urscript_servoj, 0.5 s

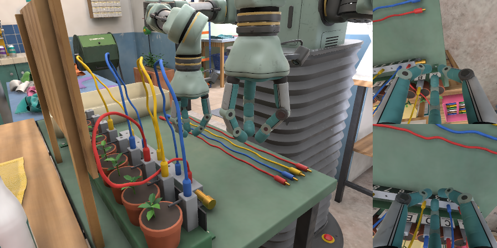R joints 90 1 -98 80 -122 99 158, 502 71 96, 4 -1 -100, 32 95 0, 15, tips 0 -15 147, 13 8 147, -14 8 147. L joints 103 48 -103 95 -116 102 124, 532 294 174, 4 1 -100, -34 94 0, 15, tips 0 15 147, 13 -8 147, -13 -8 147. Torso joints 331. Base. Camera 826 552 348, -51 -77 -38, -82 57 -5
servoj([1.5697, 0.0206, -1.7050, 1.4030, -2.1252, 1.7301, 2.7560]) # right
rq_move(228) # right
set_thumb([0.000, -0.015, 0.147]) # right
set_index([0.013, 0.008, 0.147]) # right
set_middle([-0.014, 0.008, 0.147]) # right
servoj([1.8027, 0.8325, -1.8051, 1.6576, -2.0160, 1.7782, 2.1676]) # left
rq_move(228) # left
set_thumb([0.000, 0.015, 0.147]) # left
set_index([0.013, -0.008, 0.147]) # left
set_middle([-0.013, -0.008, 0.147]) # left
set_torso([0.331])
set_base([0.000, 0.000, 0.0000])

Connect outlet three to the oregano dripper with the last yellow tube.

servoj([1.6787, 0.1654, -1.9381, 1.8050, -2.1452, 1.9323, 2.7397]) # right
rq_move(227) # right
servoj([1.8628, 0.6746, -2.0065, 2.0460, -2.2082, 1.9807, 2.4315]) # left
set_index([0.014, -0.008, 0.147]) # left
set_middle([-0.014, -0.008, 0.147]) # left
set_base([0.000, 0.000, 0.0001])
